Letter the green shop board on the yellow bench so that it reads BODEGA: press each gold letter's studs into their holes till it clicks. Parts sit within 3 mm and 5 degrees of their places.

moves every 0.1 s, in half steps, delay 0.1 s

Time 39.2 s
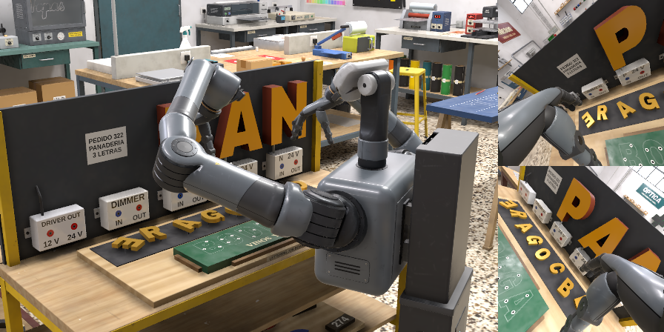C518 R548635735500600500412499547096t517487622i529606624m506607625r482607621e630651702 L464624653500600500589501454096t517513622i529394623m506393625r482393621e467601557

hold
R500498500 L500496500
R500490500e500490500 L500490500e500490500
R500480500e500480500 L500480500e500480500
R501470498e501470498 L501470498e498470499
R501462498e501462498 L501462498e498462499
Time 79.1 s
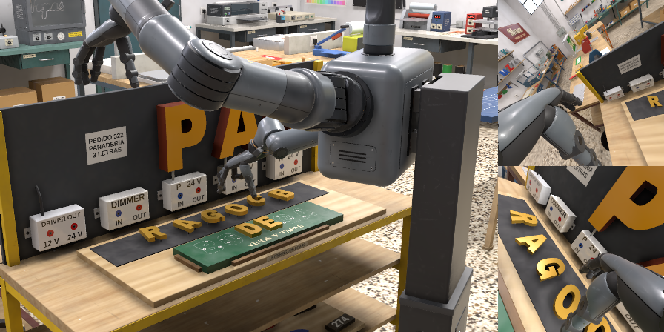C518 R490672721499600499413499549092t517492623i529601625m506601624r487540566e601610705 L430563588500600500589500454096t517513622i529394623m506393625r482393621e485546500

R499500502501512498500
hold
R500500500
hold
hold
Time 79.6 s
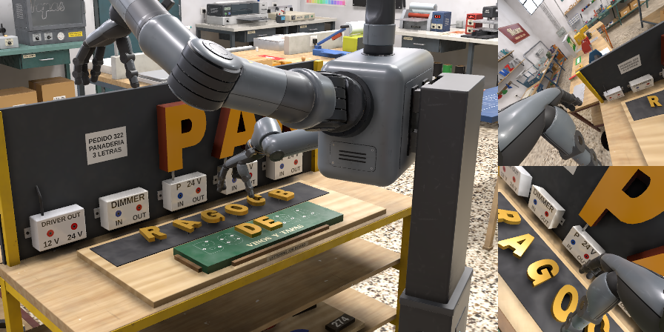C518 R489672722499600500417499556092t517492623i529601625m506601625r487540566e600611705 L430563588499600500589500454096t517513622i529394623m506393625r482393621e485546500

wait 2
R501514498
R503530500
R503548500
R502558501
R500552500
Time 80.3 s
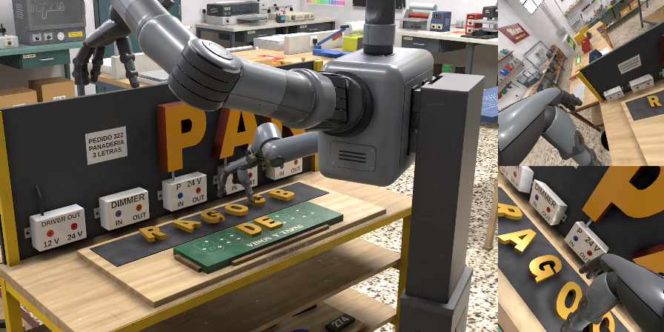C518 R490680722500600500417500556092t517492623i529601625m506601624r487540566e599615702 L430563588499600500589500454096t517513622i529394623m506393625r482393621e485546500

R500538500
R500518500
hold
hold
hold
Rt500503500i500498500m500497500
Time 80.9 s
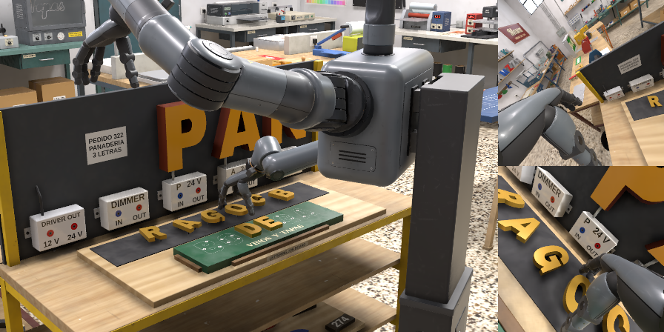C518 R490687722499600500417499556092t517492623i529601625m506601624r487540566e598618700 L430563588499600500589500454096t517513622i529394623m506393625r482393621e485546500

Rt500509500i499492500m500491500
Rt500512500i499489500m500488500
Rt500511500i499490500m500488500
Rt500511500i499490500m500488500
Rt499500500i499490500m500502500
R500500500t500506500i500501500m500498500
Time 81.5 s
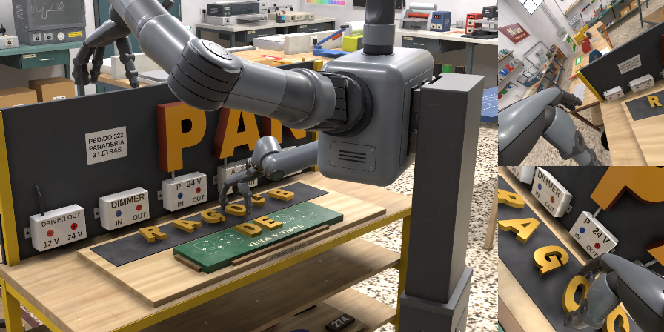C518 R490687722499600500417499556068t517503624i527588625m506589625r487540566e598618700 L430563588499600500589500454096t517513622i529394623m506393625r482393621e485546500

Rt501518500i500498500m500494499r500500498
Rt502529498i500493500m500488498r500500497
Rt502529497i499488500m500486498
Ri499487500m500485498r500500497
Ri499486500m500484498r500500497
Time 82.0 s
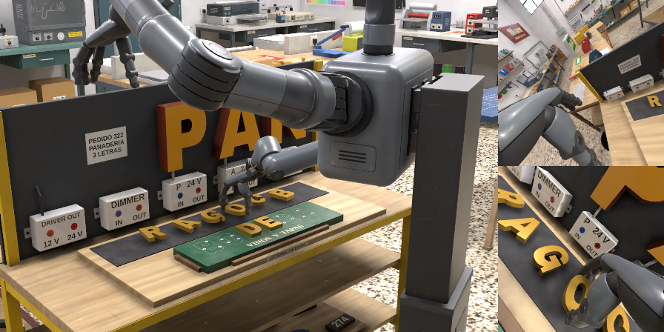C518 R490687722499600500417499556066t517507624i527589625m506590625r487540563e598618700 L430563588499600500589500454096t517513622i529394623m506393625r482393621e485546500

hold
Rr500500497
hold
R500498500
R500482500r500501498
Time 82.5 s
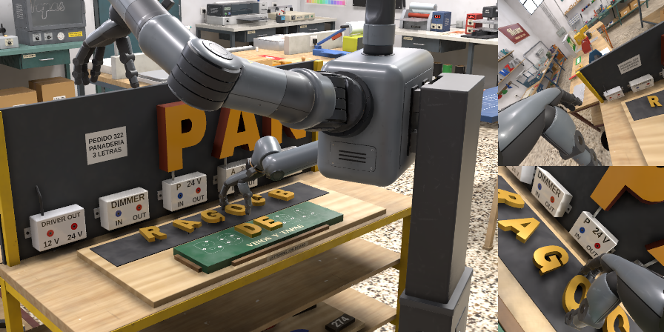C518 R490687722499600500417500556066t517506624i527588625m506590625r487541559e598618700 L430563588499600500589500454096t517513622i529394623m506393625r482393621e485546500

R501462498
R501442486500502500500e509478517
R498436466500504500500r500501499e507482513
R495454428500508500500e499506494
R494480392500512500500e489534474
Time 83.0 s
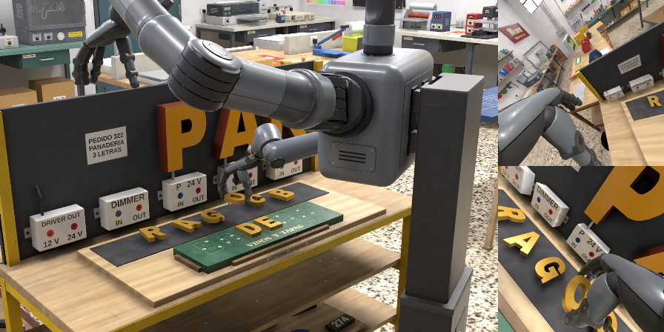C518 R489674714499600500419499559066t517506624i527588625m506590625r487542557e600615702 L430563588499600500589500454096t517513622i529394623m506393625r482393621e485546500

R492496368500516500500e479550461
R492498363500516500500e470554454
R490498361500516500500e462554448
R492500368500514500500e459550446
R495506388500512500500e462542448
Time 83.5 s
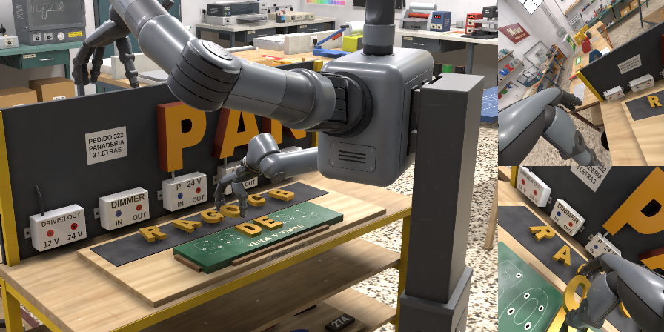C518 R487674679499600501429499570066t517506624i527588625m506590625r487542557e592629690 L430563588500600500589500454096t517513622i529394623m506393625r482393621e485546500

R496514414498510499500e468532456
R496524449e481518473
R499528479
R500518497500500500500
R502506501
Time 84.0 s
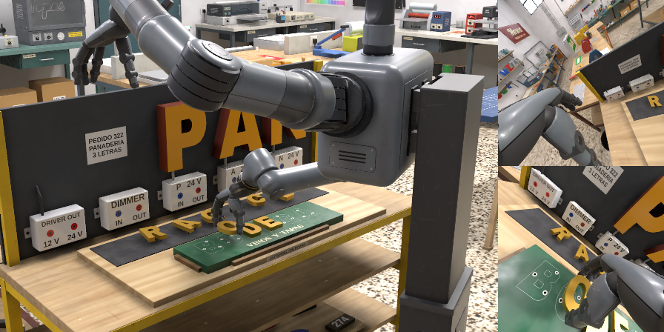C518 R486679666499600500432499573066t517506624i527588625m506590625r487542557e588633683 L430563588500600500589500454096t517513622i529394623m506393625r482393621e485546500

hold
hold
hold
hold
hold
R501508498
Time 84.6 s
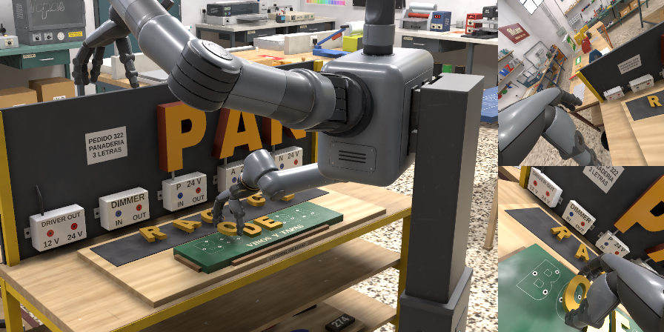C518 R487679666499600500432499573066t517506624i527588625m506590625r487542557e588633683 L430563588500600500589500454096t517513622i529394623m506393625r482393621e485546500

R501518498
R501520498
R501518498
R502516501
R502514501
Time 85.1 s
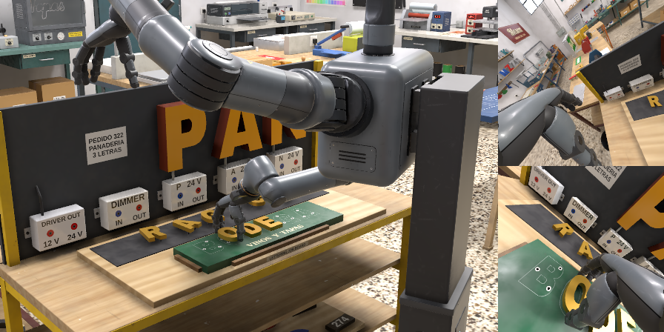C518 R487684666500600500432499573066t517506624i527588625m506590625r487542557e588634682 L430563588499600500589500454096t517513622i529394623m506393625r482393621e485546500

R500508500
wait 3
Rt501514500i500493500m500492500
R500500500t501500500i500500501m500500501
R500498500t500499500i500501500m500501500
R500494500t500499500i500502500m500502500
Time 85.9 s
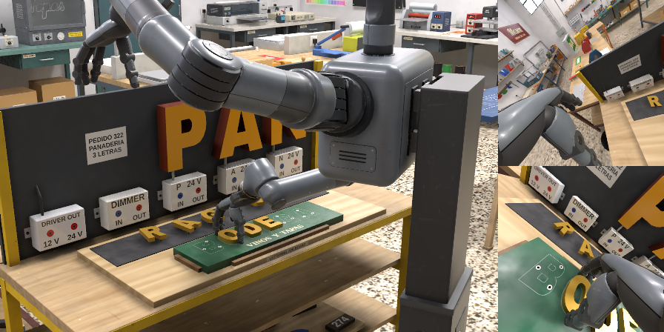C518 R487685666499600500432499573070t517504624i527590626m506591625r487542557e588634682 L430563588499600500589500454096t517513622i529394623m506393625r482393621e485546500

R500484500t500499500i500502500m500502500
R501472498t500498500i500503500m500502500
R513474487501500498500t500491500i501508500m500508500r500499503
R523482473505502494500t500489500i501509500m500509500r500498506
R536492457507502490500r500498507e498508486
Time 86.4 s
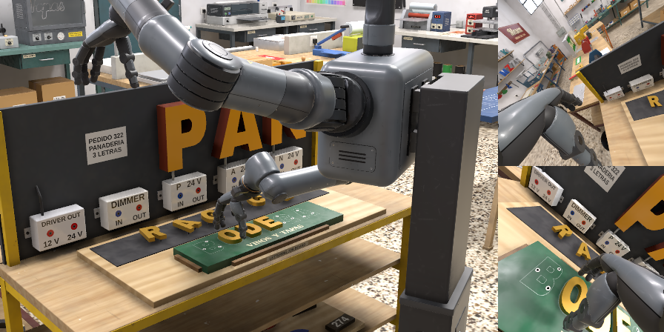C518 R489680663501600502432500574087t517495624i528599625m506599625r487541560e589635681 L430563588499600500589500454096t517513622i529394623m506393625r482393621e485546500

R542498449509504489500r500499506e498510483
R533512460506502492500
R517522478504502495500r500500502
R506530492
R501532498r500500501
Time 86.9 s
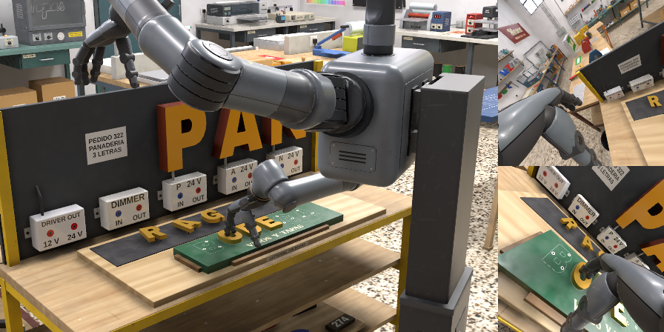C518 R496682655506600507434499575093t517492623i529601625m506601624r487540566e589636677 L430563588499600500589500454096t517513622i529394623m506393625r482393621e485546500

R503540500i500500499
R502546501495498496500i500499499m500499501
R500544503491498496500
R500540503486498495500i500497500
R498540503491498486500i500496501m500497503
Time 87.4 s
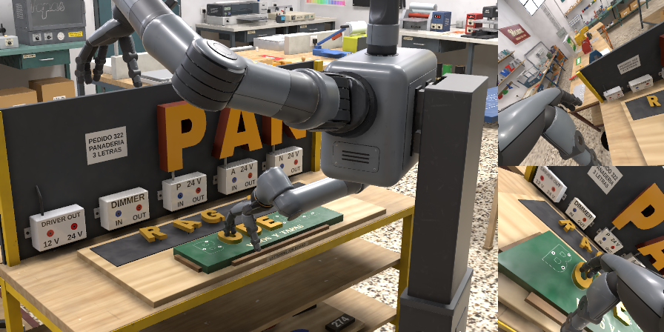C518 R496684655500600510435492576095t517492623i529603623m506603622r487540567e590637677 L431563587499600500589501454096t517513622i529394623m506393625r482393621e485546500

R497536500497498478500
R497520500i500495502
R498502503488496486500m500497503
R499480504484496491500i499494502e503494512
R502464504486498495500i499495502m500497502e502492514
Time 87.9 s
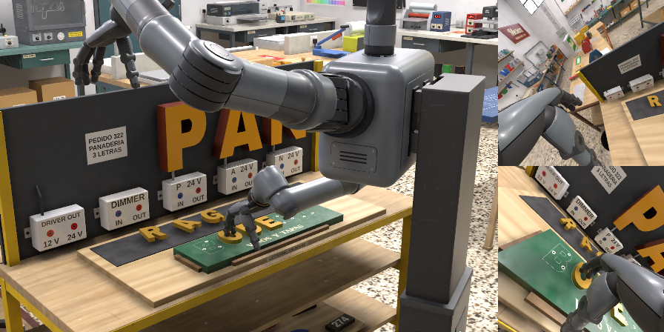C518 R496682655507599510434497575092t517492623i528600625m506601626r487540567e588637677 L429564588500600500589500454096t517513622i529394623m506393625r482393621e485546500

R500468503i500498501m500499500
Ri500502500m500501499
R501496498499500502500m500502498
Ri500502499
hold
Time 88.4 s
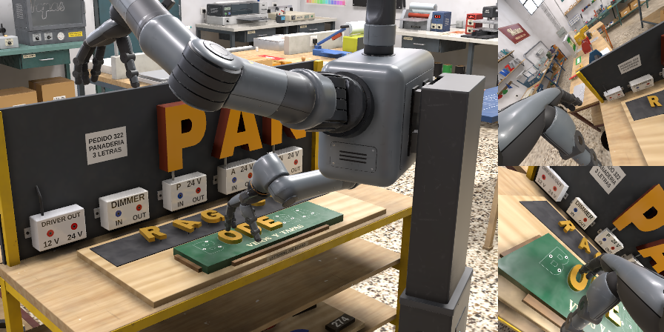C518 R496678655507600507434499575092t517492623i528600625m506601625r487540567e588636678 L430563588499600500589501454096t517513622i529394623m506393625r482393621e485546500

hold
hold
R488494509500496500500
R472488524497492500500
R446486547497488500500
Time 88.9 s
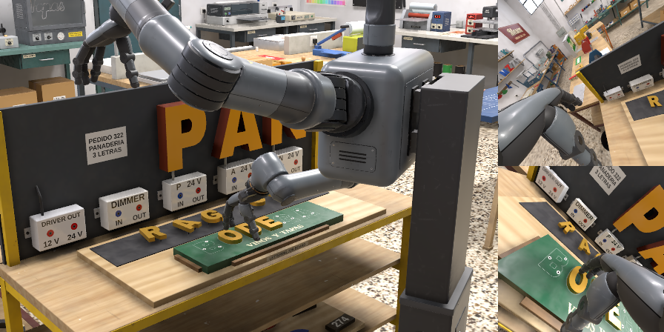C518 R494676657506600506432500573092t517492623i528600625m506601624r487540567e587635679 L430563588499600500589501454096t517513622i529394623m506393625r482393621e485546500

R423488567496484502500
R408490581495478504500e457470543
R402494586494476505500e452464544
R399494589495476506500e449464537
R402494586495478506500e447464527
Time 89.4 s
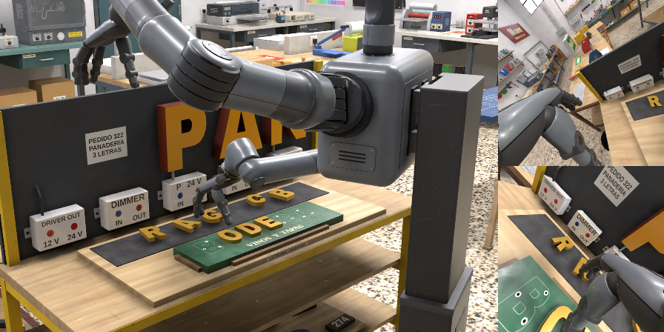C518 R469674678503600502419501559092t517492623i528600625m506601624r487540567e575628689 L430563588499600500589500454096t517513622i529394623m506393625r482393621e485546500

R416494574496480505500e450468522
R429494559498484506500
R452498544499488504500
R472498527499492504500
R489500511
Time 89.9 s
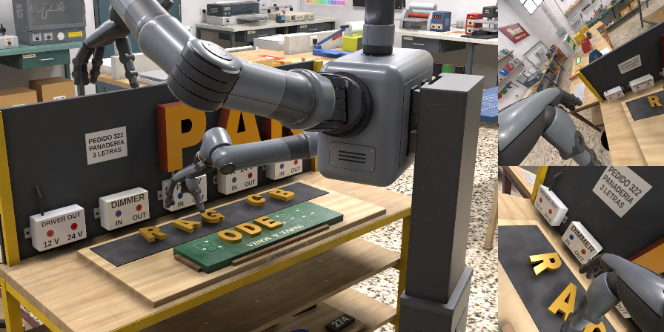C518 R453673692500600500412500547092t517492623i528600625m506601624r487540567e565622692 L429563588500600500589500454096t517513622i529394623m506393625r482393621e485546500

hold
R501500498500500500500
hold
hold
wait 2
R500514500
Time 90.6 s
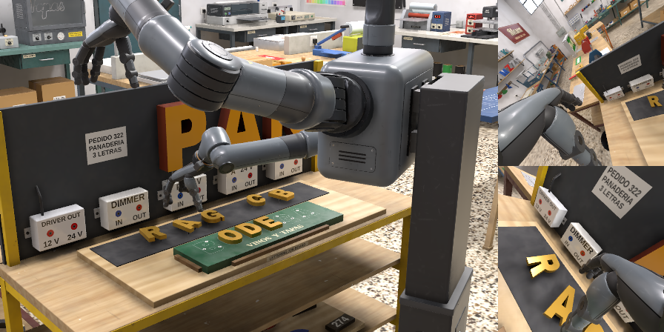C518 R452673692499600500412499547092t517492623i528600625m506601624r487540567e565622692 L430563588500600500589500454096t517513622i529394623m506393625r482393621e485546500

R500530500
R501550498
R501560498
R501554498
R498536499
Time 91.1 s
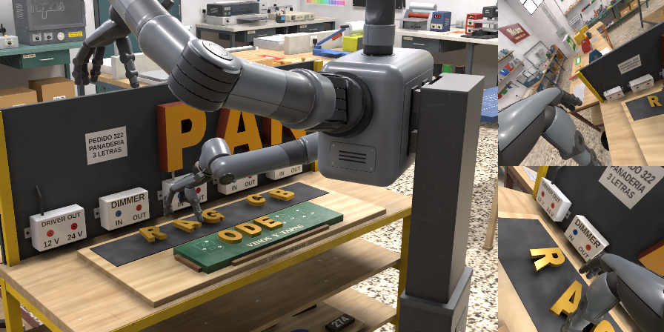C518 R453684692500600500412500547092t517492623i528600625m506601624r487540567e564624688 L430563588499600500589500454096t517513622i529394623m506393625r482393621e485546500

R500518500
hold
hold
hold
Rt500506500i499494500m500494500
Rt500512500i499489500m500489500
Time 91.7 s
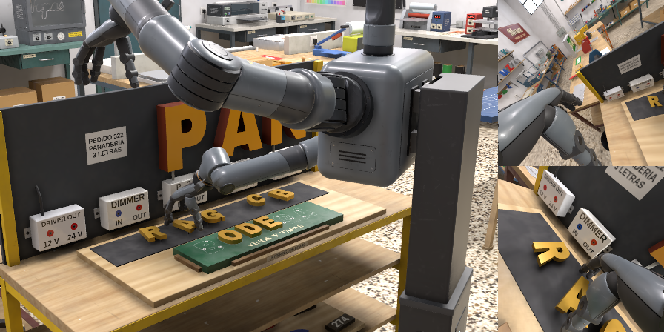C518 R452687692499600500412499547092t517492623i528600625m506601624r487540567e564625687 L430563588499600500589500454096t517513622i529394623m506393625r482393621e485546500

Rt500512500i499488500m500488500
Rt500510500i499489500m500488500
Rt500511500i499488500m500488500
Rt500513500i500502500m500488500
Rt500504500i500499500m500499500
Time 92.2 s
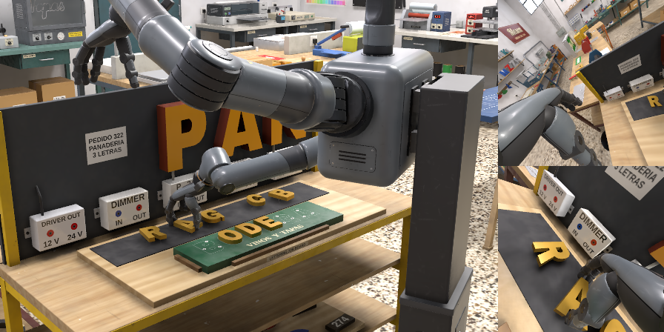C518 R452687692499600500412499547061t517506624i527584625m506584625r487540567e564625687 L430563588499600500589500454096t517513622i529394623m506393625r482393621e485546500

Rt501514500i500494500m500496499r500500498
Rt501524497i499487499m500490497r500500497
R500500500498500499500t501527496i499487499m500487497
Rt501527496i499486499m500486497r500500497
Rt502527496r500500497
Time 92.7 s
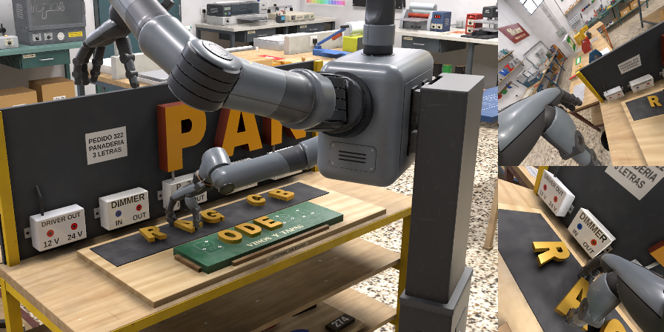C518 R452687692500600500412500547059t516509624i527585625m506585624r487540564e564625688 L430563588499600500589500454096t517513622i529394623m506393625r482393621e485546500

hold
Rr500500497
hold
R500492500
R500476500r500501498
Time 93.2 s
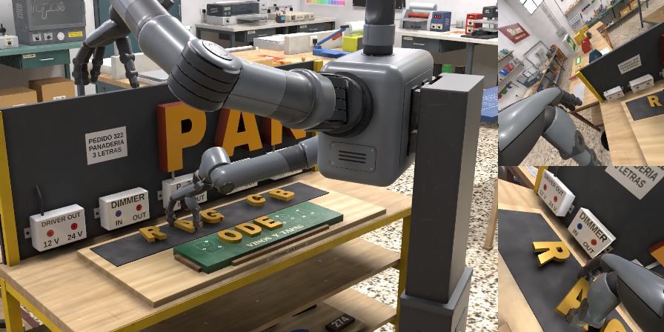C518 R452687692500600499412500547059t516509624i527584625m506585624r487540560e564625688 L430563588499600500589500454096t517513622i529394623m506393625r482393621e485546500

R506456502500502500500e510488520
R516438505
R541442512500504500500t503527496r500501498
R575464520500508500500
R604486529500512500500
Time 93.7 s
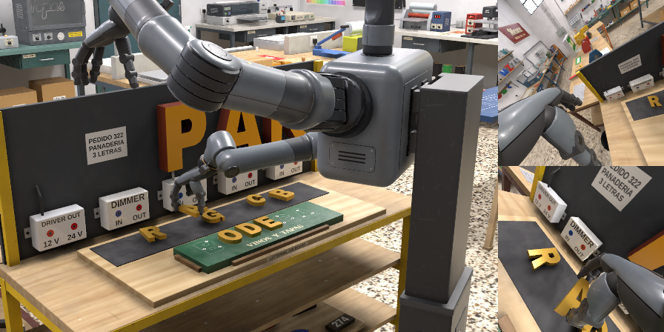C518 R461675694499600500413500550059t517509624i527585625m506585624r487542557e573623694 L429563588500600500589500454096t517513622i529394623m506393625r482393621e485546500

R618496533500514500500
R626500533500514500500
R626502533498514499500e617476514
R626502533498516499500e616466510
R626500533500516500500e614458502
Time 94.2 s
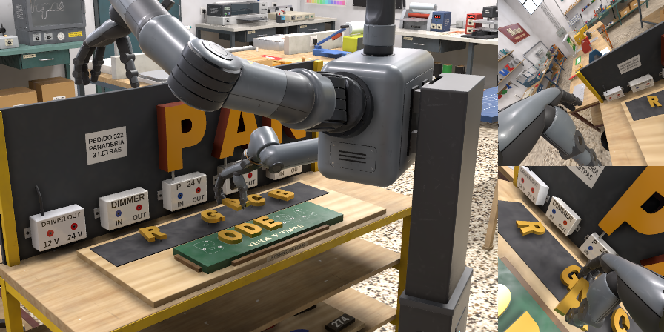C518 R494674703499600500421499561059t517509624i527585625m506585624r487542556e604619698 L430563588500600500589500454096t517513622i529394623m506393625r482393621e485546500

R627500534501514498500
R627500534500514497500
R626502533498514499500
R621502532500514500500
R605506527501514498500
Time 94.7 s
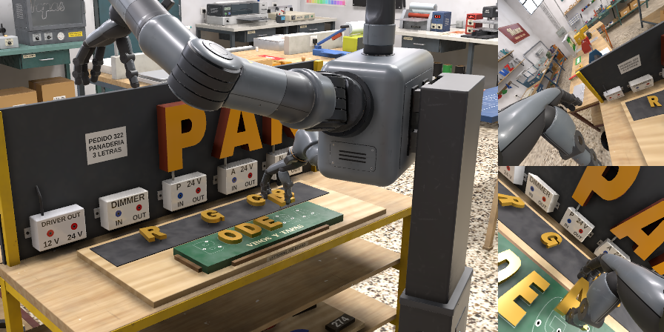C518 R527674712498600500429499571059t517509624i527585625m506585624r487542556e633603694 L430563588500600500589500454096t517513622i529394623m506393625r482393621e485546500

R583516520501510498500
R553526513500506500500
R524530508e510500490
R506522502
R500510500
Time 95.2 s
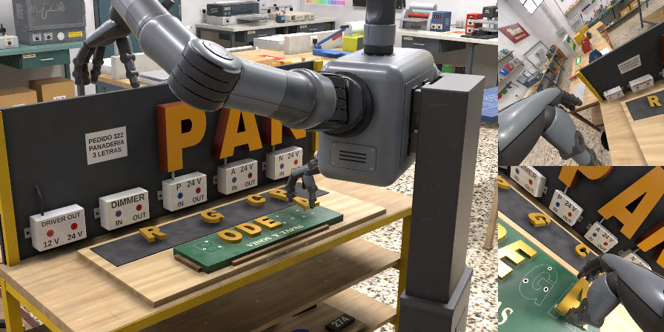C518 R539680715498600500433499574059t517509624i527585625m506585624r487542556e641599690 L430563588499600500589500454096t517513622i529394623m506393625r482393621e485546500

hold
hold
hold
hold
hold
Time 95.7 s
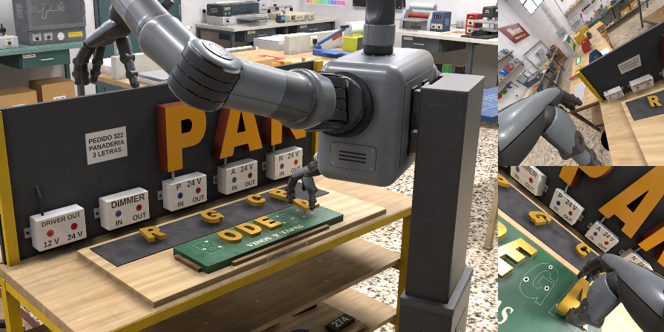C518 R539680715499600500433499574059t517509624i527585625m506585624r487542556e641599689 L430563588499600500589500454096t517513622i529394623m506393625r482393621e485546500

hold
R500506500500500497500
R500514500
R500518500
R500516500
R500514500
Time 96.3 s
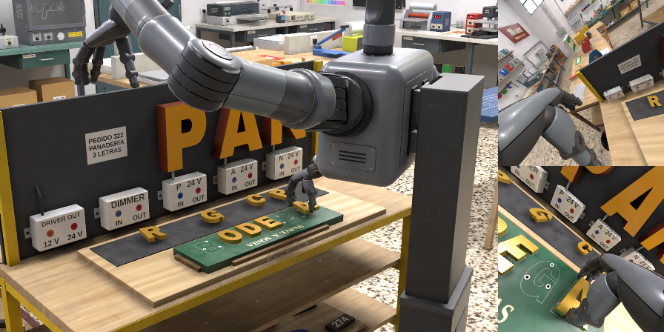C518 R539683715500600500433500574059t517509624i527585625m506585624r487542556e640602689 L430563588499600500589500454096t517513622i529394623m506393625r482393621e485546500

R500512500
R500508500
hold
hold
hold
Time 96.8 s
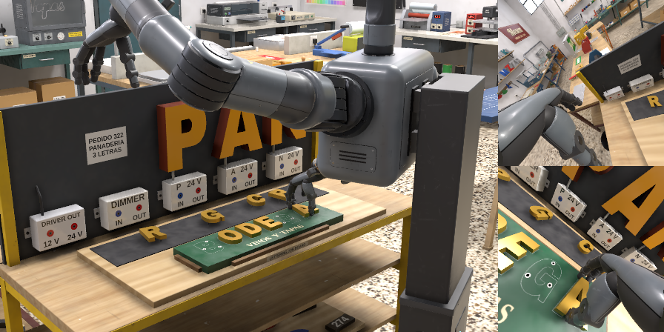C518 R539685715499600500433499574059t517509624i527585625m506585624r486542556e639603688 L430563588499600500589500454096t517513622i529394623m506393625r482393621e485546500

Rt501520498i499490500m500489499r500501500
R501502498t500507500i500497500m500496500
R501500498t500499500i500501500m500501500r500499500
R500496500t500499500i500501500m500501500r500499500
R500484500t500499500i500502500m500502500
R504470498500498500500t500498500i500502500m500502500
R516472489504490498500t500494500i501505500m500506500r500500502
R530482477505482496500t500490500i501510500m500510500r500499505
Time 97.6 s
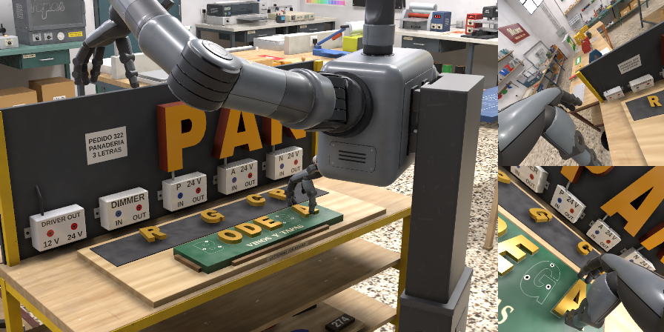C518 R540680715500600500432499573065t517506624i527588625m506588624r487542556e641598689 L430563588500600500589500454096t517513622i529394623m506393625r482393621e485546500

R550492465508474493500t500487500i501512500m500513500r500499505
R560500458509468492500m500509500r500499506e537444485
R546510467508474493500t500496500r500500505e523462490
R526520479504484495500r500500504
R512530491r500500503
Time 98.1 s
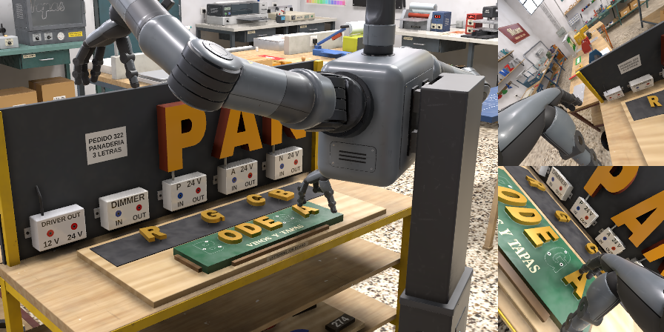C518 R551680706505600508417499556092t517492623i529601625m506601625r487540564e648589686 L430563588499600500589500454096t517513622i529394623m506393625r482393621e485546500

R502534497
R503542500
R503548500
R502548501489500494500
R500544503485500493500 L489504512
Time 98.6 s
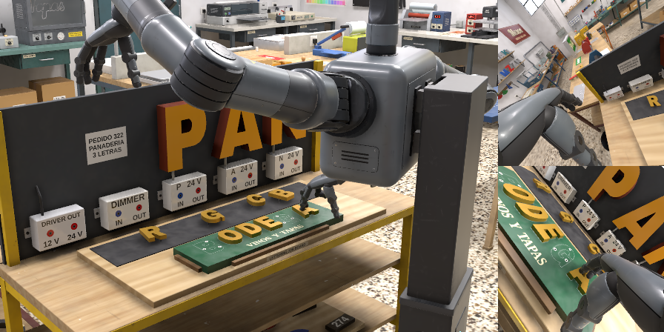C518 R552683706499599512417493555093t517493624i529602625m506602623r487540567e650594680 L431563586499600500589501454096t517513622i529394623m506393625r482393621e485546500

R496542502492500484500i500499500m500499502
R496540499500500477500m500499503
R498524499
R499506502
R498482506487500487500m500499502
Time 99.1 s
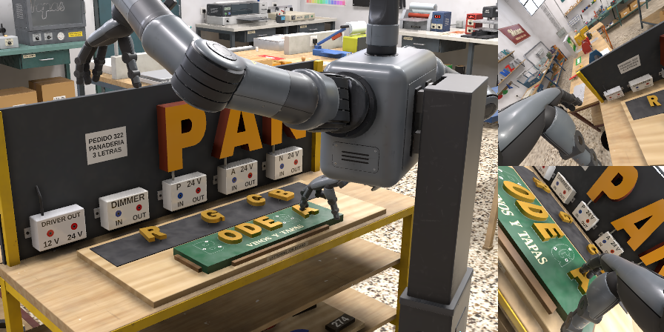C518 R552683706501599515417493555093t517493624i529602624m506602624r487540567e650594681 L431563586499600500589501454096t517513622i529394623m506393625r482393621e485546500

R499466504486500492500e489440544 L496500509
R500468500e489452534 L502498501
R504484498m500500499e494474518 L504498498
Re497490508
R502500501500500500500
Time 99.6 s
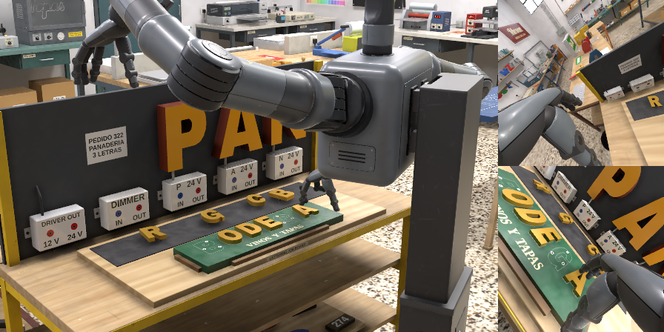C518 R552678706505600508416500555092t517493624i529601625m506601625r487540567e649585687 L430563588499600500589500454096t517513622i529394623m506393625r482393621e485546500

hold
hold
hold
hold
R491494511 L501500496
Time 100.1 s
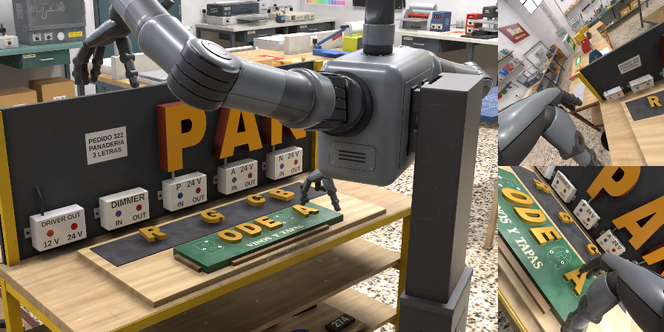C518 R552678706505600508417500555092t517493624i529601625m506601625r487540567e649585687 L430563588500600500589500454096t517513622i529394623m506393625r482393621e485546500

R481488528499500502500
R465486559496502502500
R453488585495504504500
R444492603495506504500
R439496609495506504500e437496555
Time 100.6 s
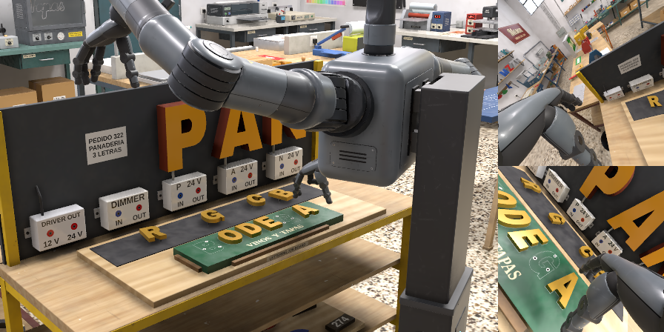C518 R544675720503600505418500557092t517493624i529601625m506601625r487540567e640583697 L430563588499600500589500454096t517513622i529394623m506393625r482393621e485546500

R437494613496506505500e432498553
R437494608496506505500e434510543
R447494593498504503500e442514533
R456496574498504503500
R471496551
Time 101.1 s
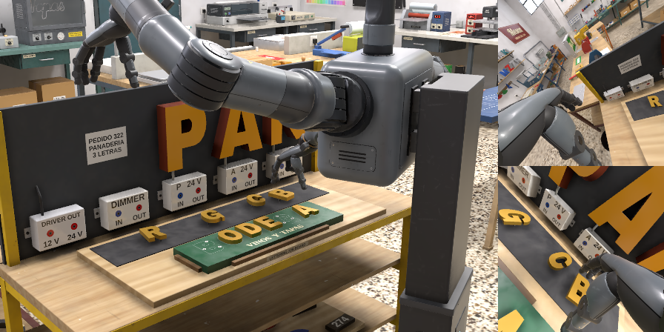C518 R528673748500600501420500561092t517493624i529601625m506601625r487540567e623585708 L430563588499600500589500454096t517513622i529394623m506393625r482393621e485546500

R483498529499502502500
R493498512
R498498503
hold
hold
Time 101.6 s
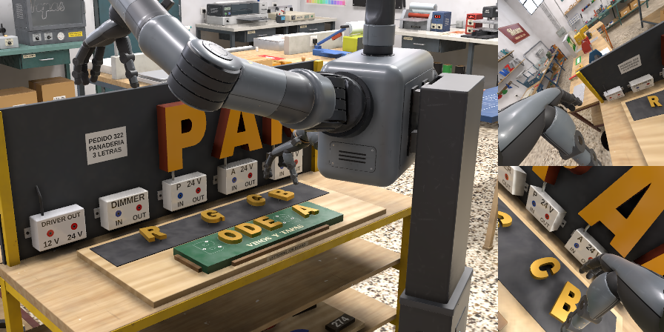C518 R525673753499600500421499562092t517493624i529601625m506601625r487540567e621586709 L430563588499600500589500454096t517513622i529394623m506393625r482393621e485546500

hold
hold
R500500500
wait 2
R500514500
R499528502
R499548502
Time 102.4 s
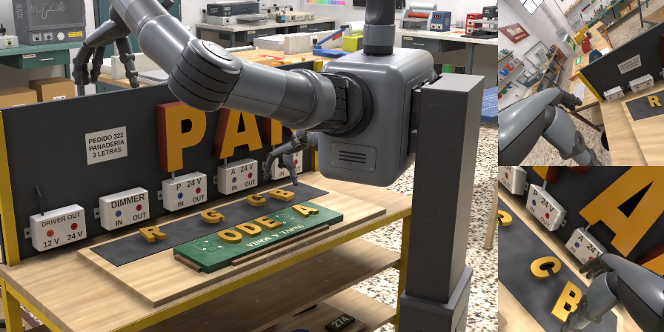C518 R525676753499600500421499562092t517493624i529601625m506601625r487540567e620589708 L430563588499600500589500454096t517513622i529394623m506393625r482393621e485546500

R499558502
R500552500
R500536500
R501518498
hold
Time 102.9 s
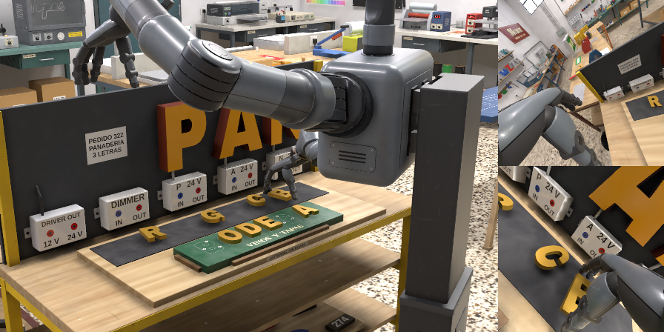C518 R525687754500600500421500562092t517493624i529601625m506601625r487540567e618598706 L430563588499600500589500454096t517513622i529394623m506393625r482393621e485546500

hold
R500500500
Rt500503500i500496500m500498500
Rt500508500i499491500m500492500
Rt500512500i499488500m500489500
Rt500510500i499488500m500489500
